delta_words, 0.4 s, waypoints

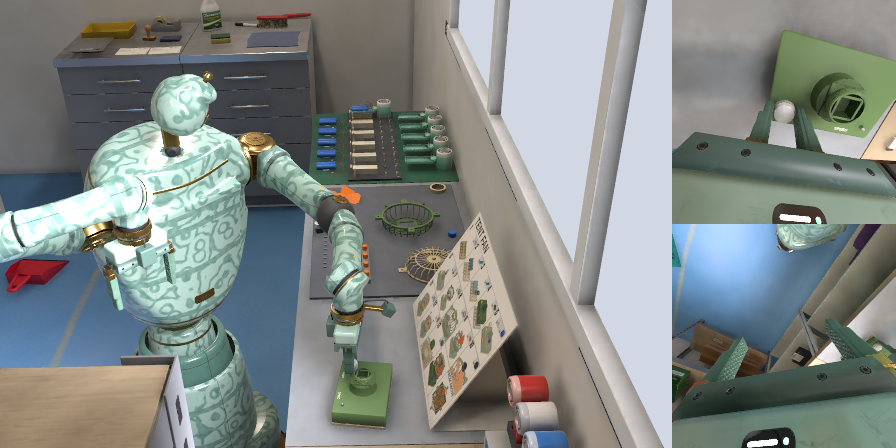R -405 836 1197, 0 100 0, 72 0 69, 110. L -5 1062 1228, 2 100 0, -15 0 -99, 29. Base. Camera 1113, -2 50 86, 100 3 0

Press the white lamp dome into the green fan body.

R right 1 near 1 tipaway 0 L up 4 tipaway 0 close 10 B500500500
